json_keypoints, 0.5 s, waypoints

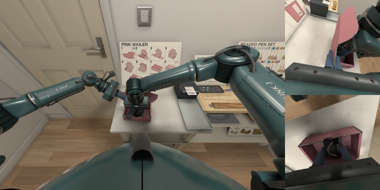R 415 26 37, 20 -1 -98, 6 100 0, 44. L 466 84 82, -6 -81 -59, -100 6 3, 2. Base. Head 0 46. Camera 110 0 476, 70 0 -72, 0 -100 0
{"right": {"points": [391.0, 27.8, 154.2, 413.4, -5.8, 36.7, 417.3, 58.4, 36.7]}, "left": {"points": [473.3, 180.6, 152.3, 454.9, 84.2, 82.4, 476.4, 83.1, 81.7]}, "base": [0.0, 0.0, 0.000], "head": [-0.001, 0.802]}

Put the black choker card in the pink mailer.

{"right": {"points": [392.3, 28.2, 148.7, 413.7, -4.4, 31.1, 417.6, 56.8, 30.8]}, "left": {"points": [473.1, 180.6, 150.6, 455.5, 84.3, 80.5, 475.4, 83.2, 79.8]}}
